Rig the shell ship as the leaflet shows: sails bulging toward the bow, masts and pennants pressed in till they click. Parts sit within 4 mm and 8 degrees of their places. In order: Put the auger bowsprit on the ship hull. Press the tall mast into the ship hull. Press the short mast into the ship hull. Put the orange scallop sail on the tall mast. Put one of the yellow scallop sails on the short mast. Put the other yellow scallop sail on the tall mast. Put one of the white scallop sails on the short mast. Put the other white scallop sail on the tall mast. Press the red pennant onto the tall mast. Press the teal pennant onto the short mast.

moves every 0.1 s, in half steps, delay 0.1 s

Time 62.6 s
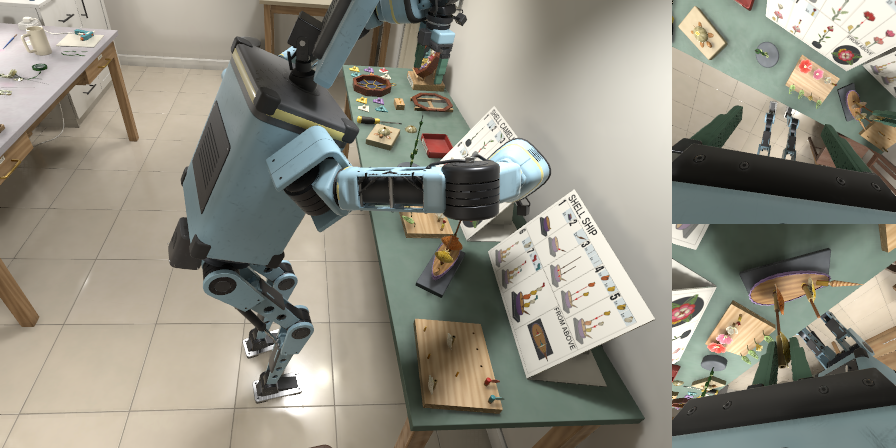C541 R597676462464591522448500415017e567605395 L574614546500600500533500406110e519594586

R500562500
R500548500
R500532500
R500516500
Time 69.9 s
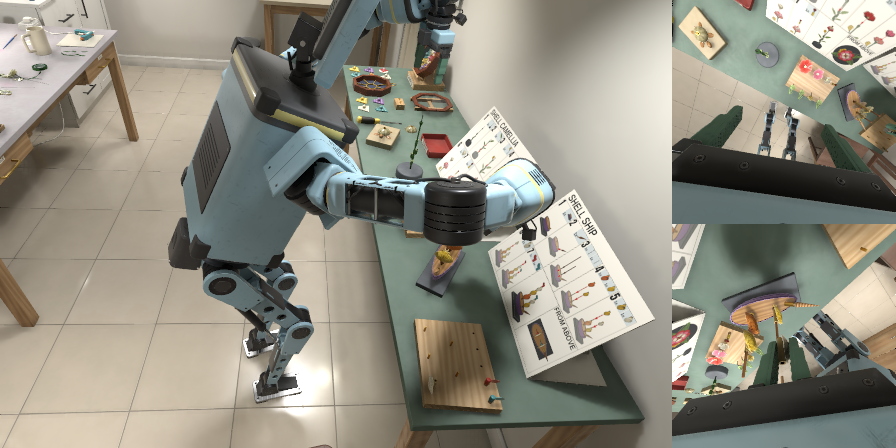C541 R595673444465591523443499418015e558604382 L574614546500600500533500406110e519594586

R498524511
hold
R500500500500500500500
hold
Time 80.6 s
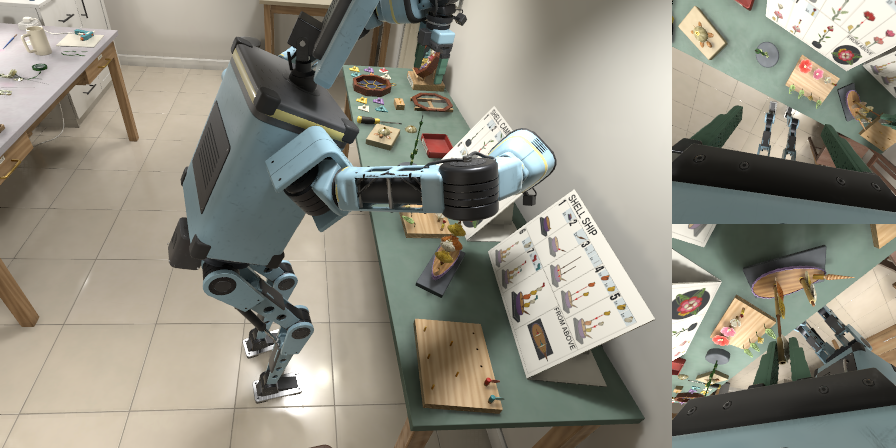C541 R597665462464591523447501415015e565602393 L574614546500600500533500406110e519594586

R500510500
R500512500
hold
hold
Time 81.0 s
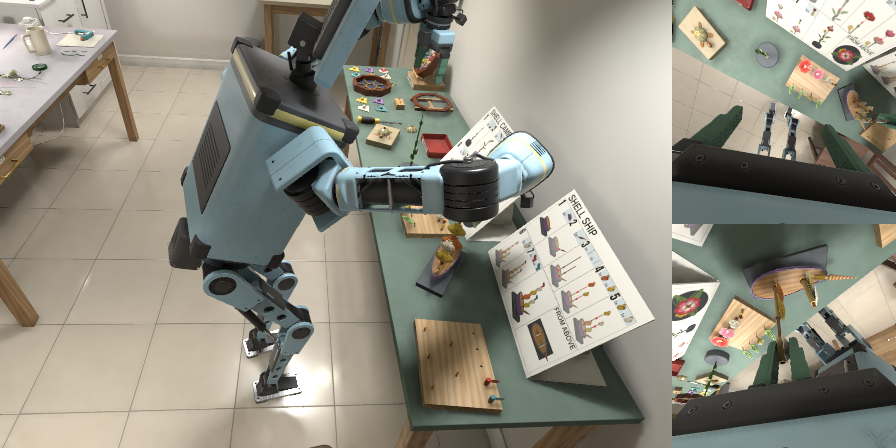C541 R597667462464591523447501415015e565603393 L574614546500600500533500406110e519594586

hold
R500524500
R500548500
R500554500
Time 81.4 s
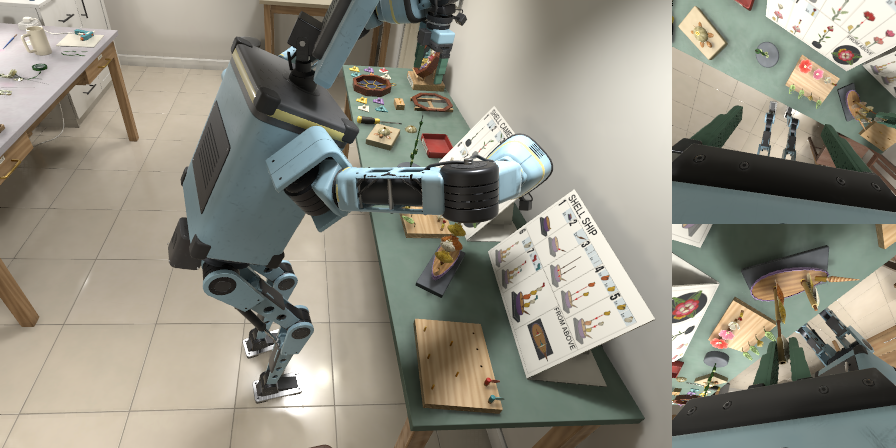C541 R597672462464591523447500415015e566605394 L574614546500600500533500406110e519594586

R501542499e508520500
R500524500e507518498
R500508500499500499523e503506500
hold
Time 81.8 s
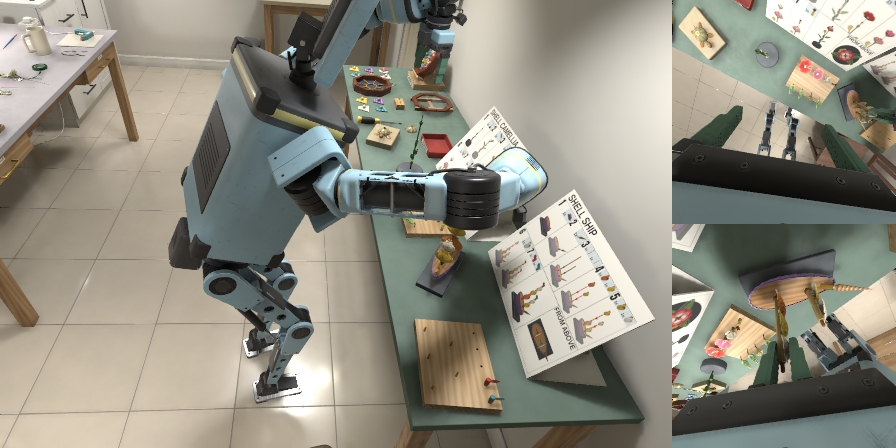C541 R597678462464591522447500415025e567608394 L574614546500600500533500406110e519594586

hold
hold
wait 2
R504486498
R508470497
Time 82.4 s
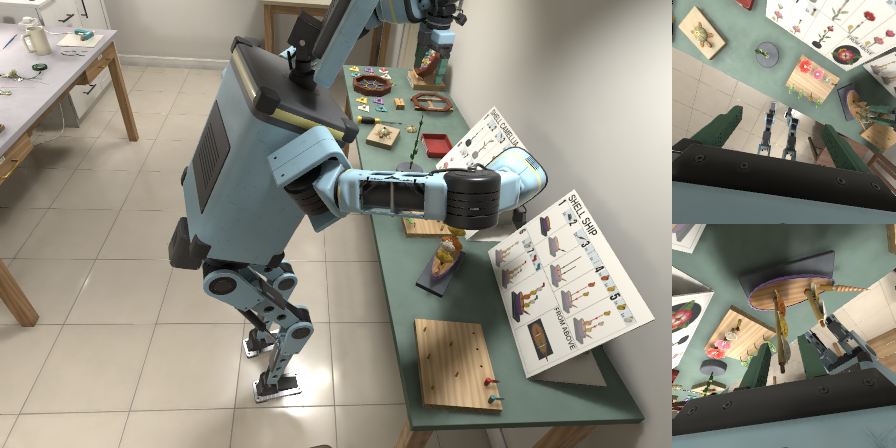C541 R598678462465591522447500415038e567607394 L574614546500600500533500406110e519594586

R511456494
R514454485
R517464455
R517480423500498500497
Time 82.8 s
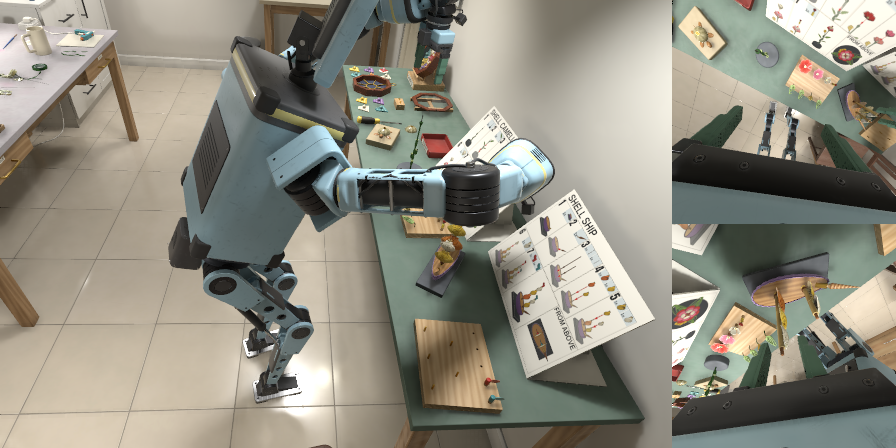C541 R600668459465591522447500415038e565605392 L574614546500600500533500406110e519594586

R513500403498492496500
R510514400495486490497
R506526402492484488500
R503534402492484488500
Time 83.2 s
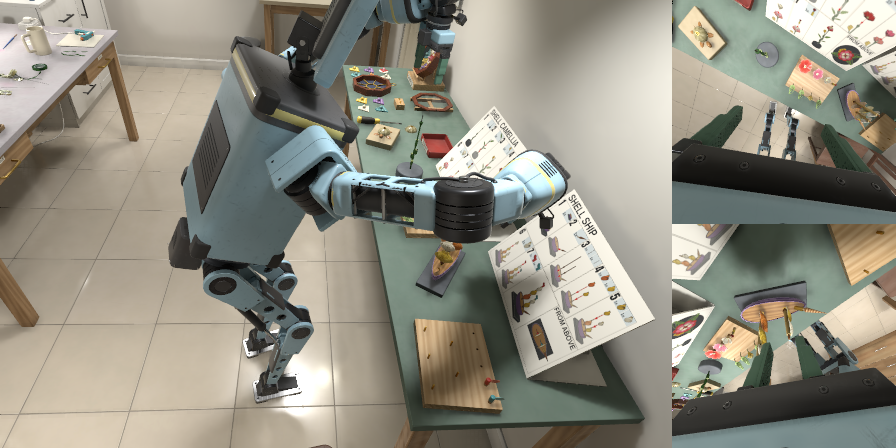C541 R603669438468593518453501412032e559608380 L574614546500600500533500406110e519594586

R502538404492482488500
R500542405492482488496
R499544407495484487500
R498546408495484487500e461548451
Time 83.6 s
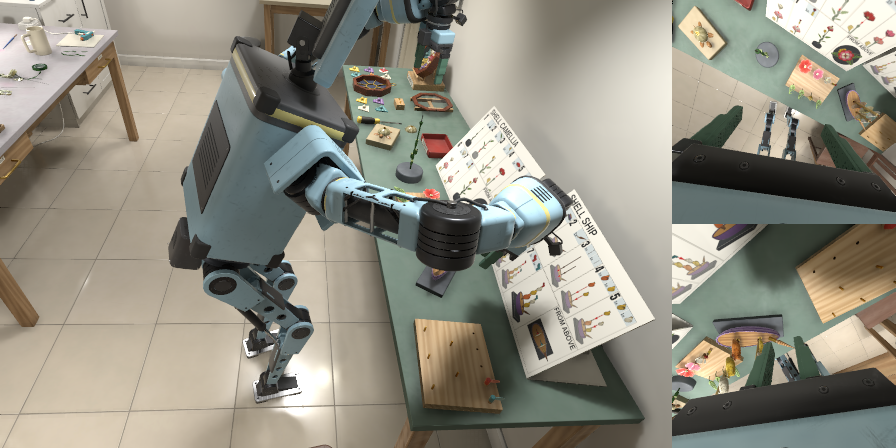C541 R603678417475596510465500406028e551614369 L574614546500600500533500406110e519594587

R498548408494484486500
R498550411495484487500
R499548412497484486500
R500548411497482486500
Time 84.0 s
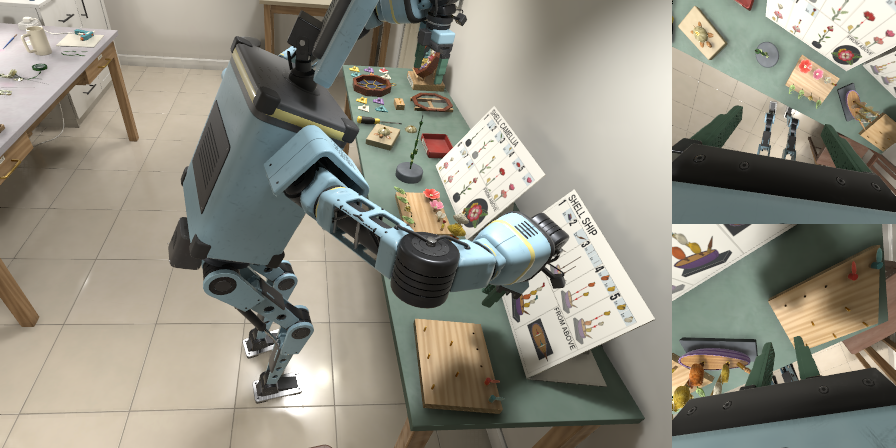C541 R603688397484599504477500403028e541625360 L574614546500600500533500406110e519594587

R499548409497482486500
R500548411497484486500
R502548412497486486500
R502544418498486487500
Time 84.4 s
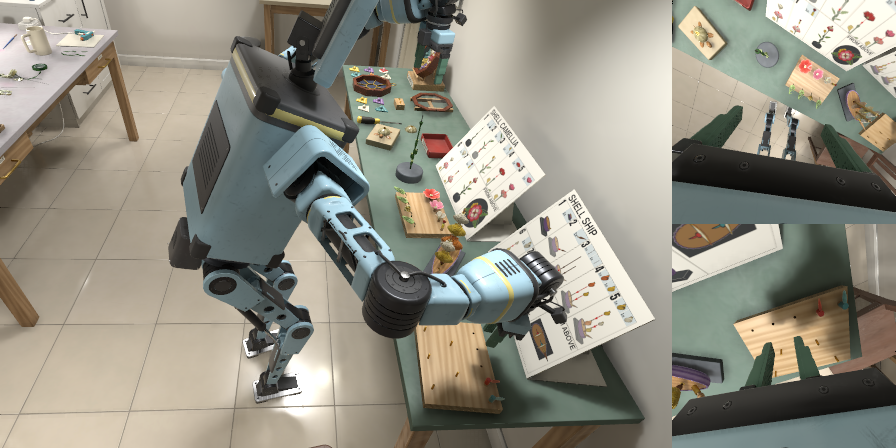C541 R602699377494600501489500401028e531636354 L574614546500600500533500406110e519594587

R501538433498490490500
R501530455
R501514479499498499500
R500504494
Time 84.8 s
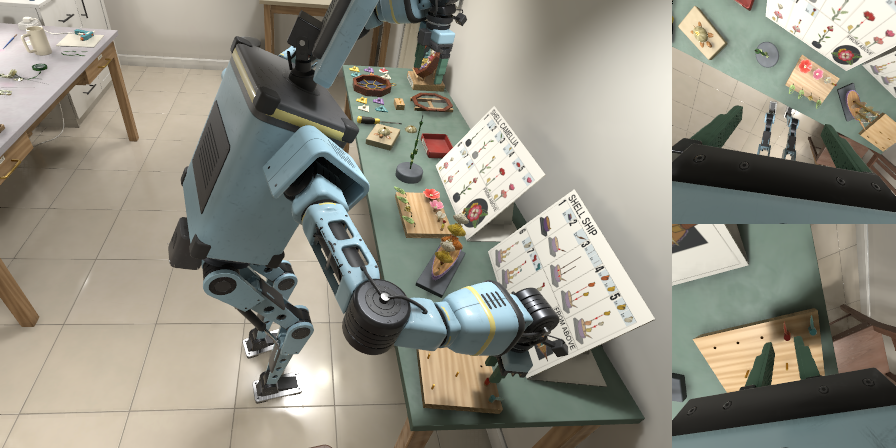C541 R603706364499600500495500400028e527641353 L574614546500600500533500406110e519594587

R500500500
hold
R500502500
R500516503
R500530503500502497500
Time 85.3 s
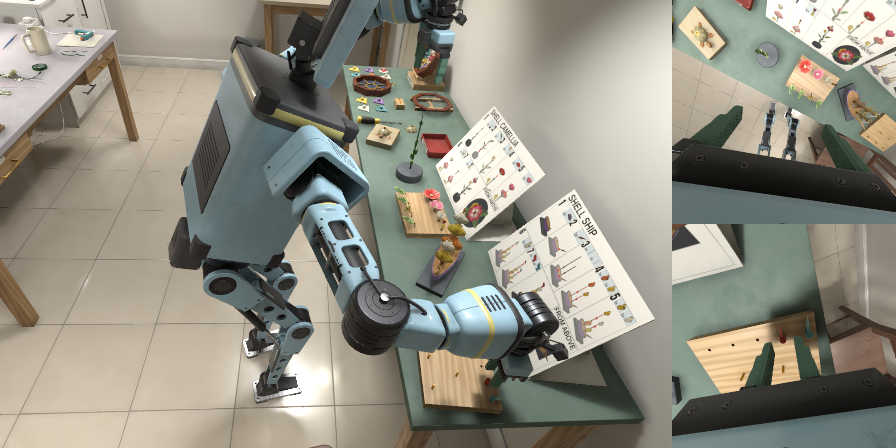C541 R603707364500600499496499400028e527641353 L574614546500600500533500406110e519594586

R501536501
R500534500
R500518500
R500506500
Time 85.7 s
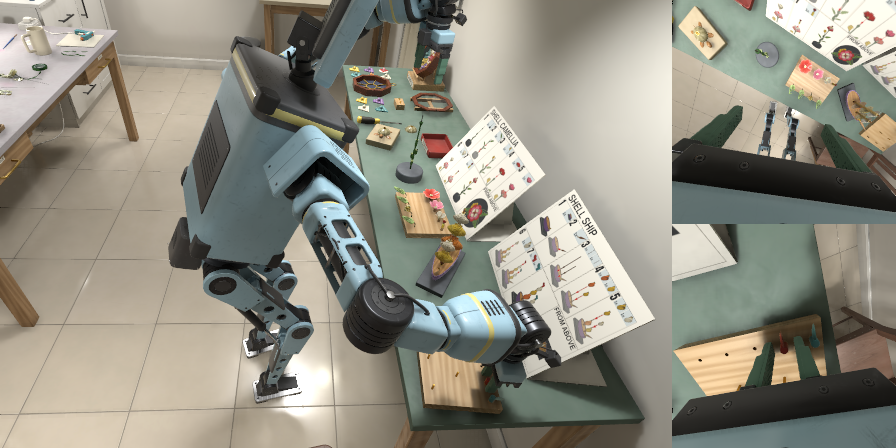C541 R603714364501600499495499400028e528640353 L574614546500600500533500406110e519594586

hold
R500500500500500500472
hold
hold
hold
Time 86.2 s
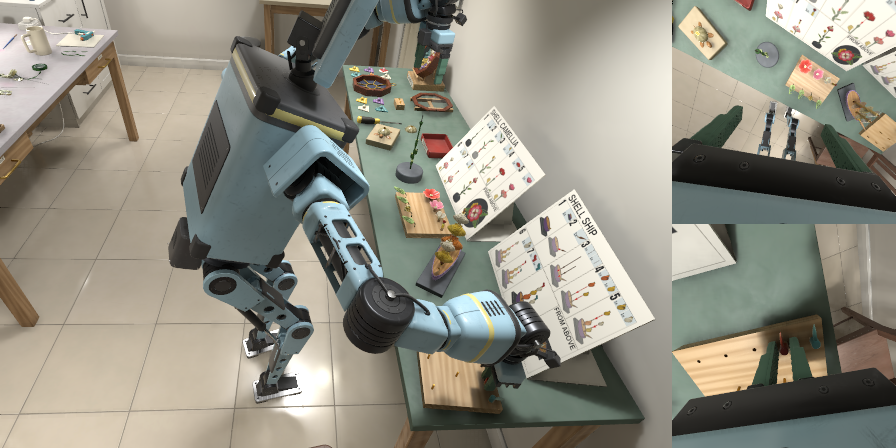C541 R603714365501600499495499400010e528640353 L574614546500600500533500406110e519594586

hold
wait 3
R500492500
R500480500
R500468500
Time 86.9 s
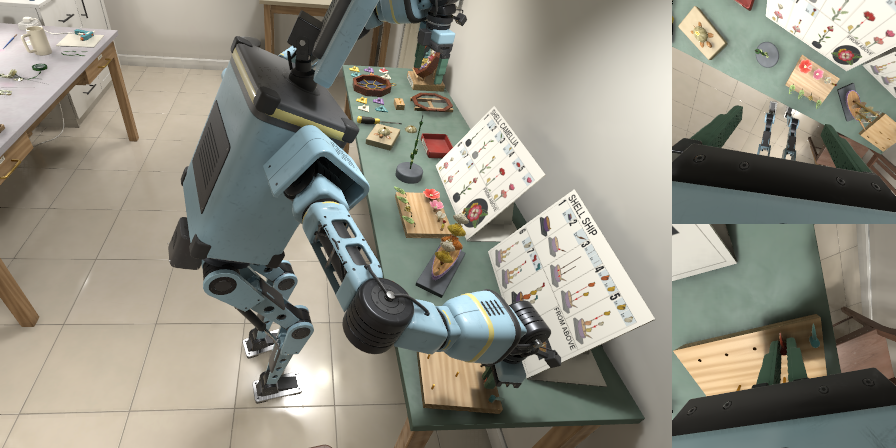C541 R603712364501600499495499400010e528641353 L574614546500600500533500406110e519594586

R500460506
R499456534499494501500
R497456562499486501500
R496450584500476500500
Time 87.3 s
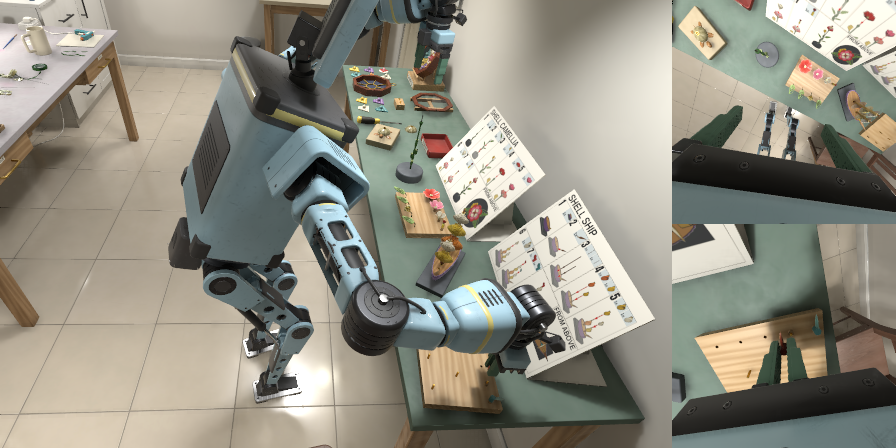C541 R602703372501600499500499400010e528640353 L574614546500600500533500406110e519594586

R497448592501470501500
R498444593501466501500
R497444592501466501500
R495442591501466501500
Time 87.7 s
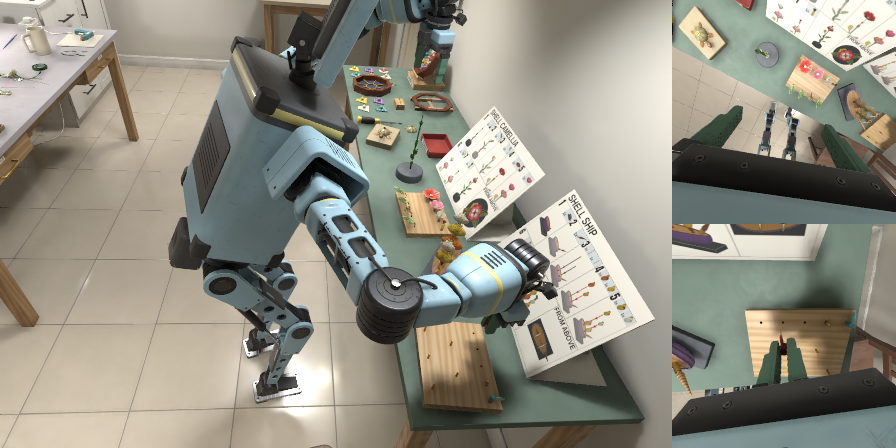C541 R602691392501600499524499403010e534632355 L574614546500600500533500406110e519594586

R497438589501466501500e541452524
R498436588503466500500
R497438589501466501500
R501438591500466500500
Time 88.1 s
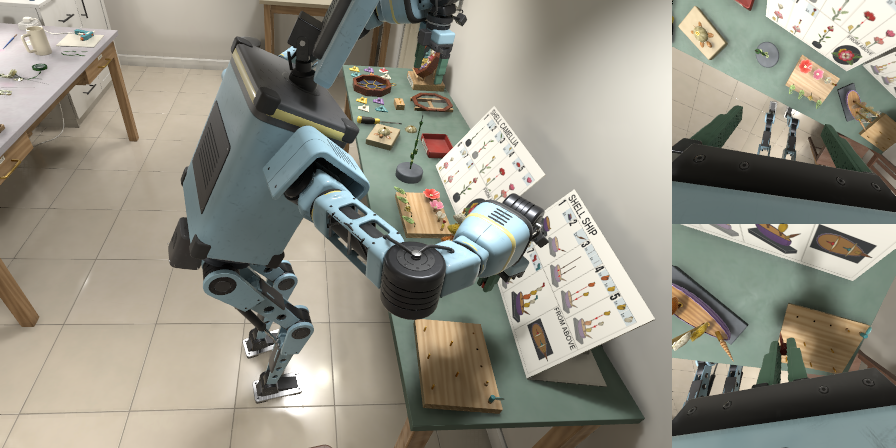C541 R601677412500600500548500412010e542621361 L574614546500600500533500406110e519594586

R500444592500468500500
R498452596500468500500
R497460601501466501500
R499470602501466501500e544456565
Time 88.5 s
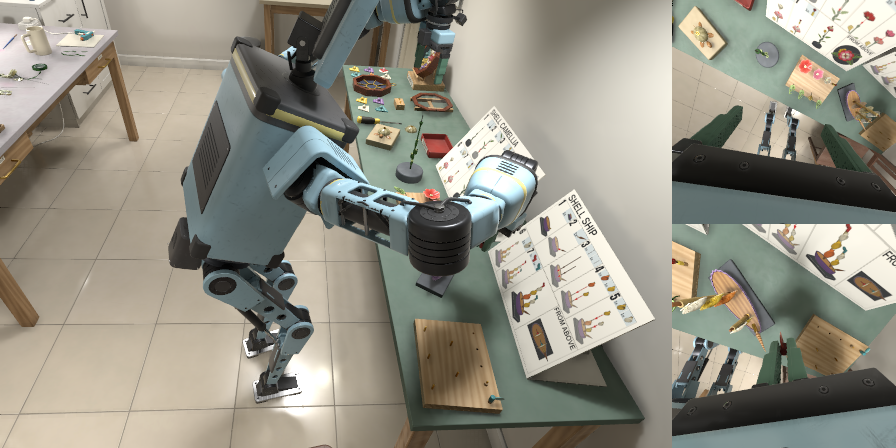C541 R601666433500600499569499427010e552607373 L574614546500600500533500406110e519594586

R499476605503466500500e544466568
R497486603501470499500
R497492601500474500500
R496502584500484500500
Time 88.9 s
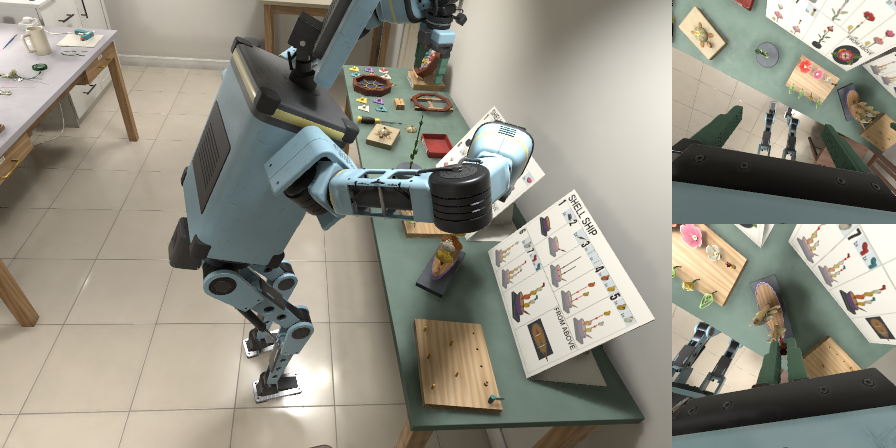C541 R601663456500600499584500445010e561599390 L574614546500600500533500406110e519594586

R498506558
R498506528
R500500508
hold
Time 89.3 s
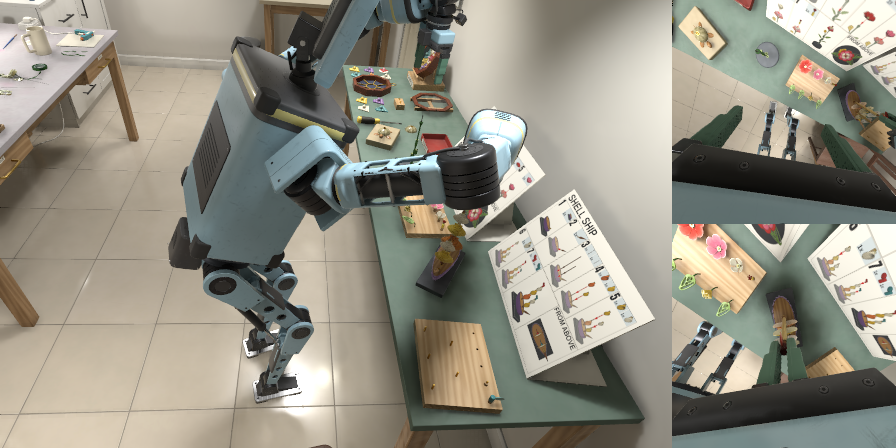C541 R600664464500600500585500447010e564598396 L574614546500600500533500406110e519594586

R501500499
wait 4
R501500499
hold
hold
hold
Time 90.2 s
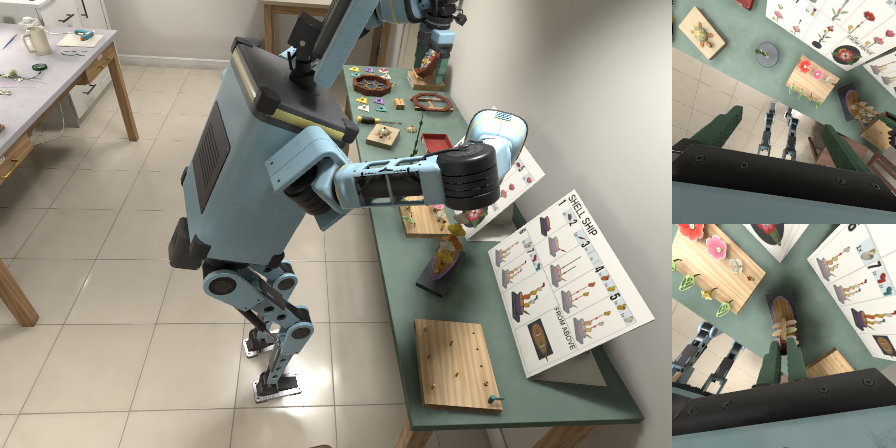C541 R601664464500600500585500447010e564598396 L574614546500600500533500406110e519594586

R493512496503498500500
R488520492504498498500
R491518492
R497510497
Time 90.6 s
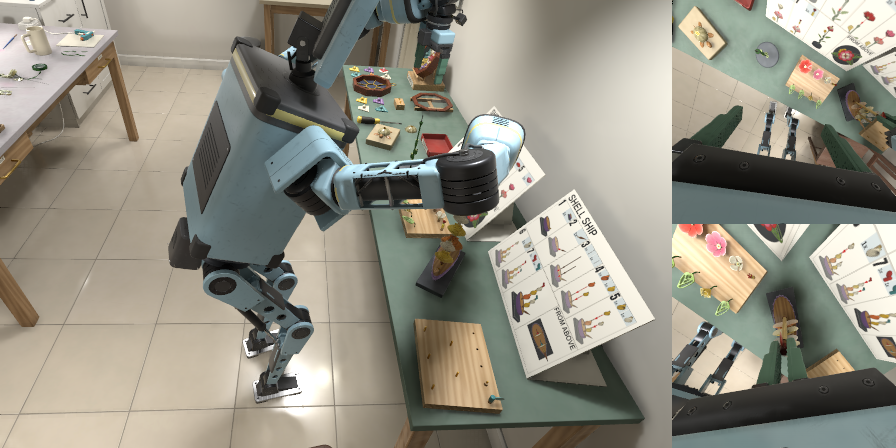C541 R599667462501600502585500448010e563599393 L574614546500600500533500406110e519594586

R500510500
R500512500
R500508500
hold
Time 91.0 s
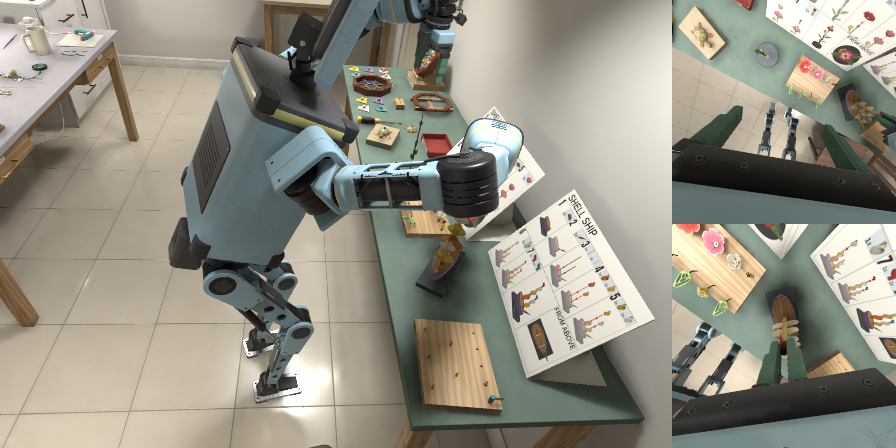C541 R599669462501600502585500448010e564600393 L574614546500600500533500406110e519594586

hold
hold
hold
hold
R499498501
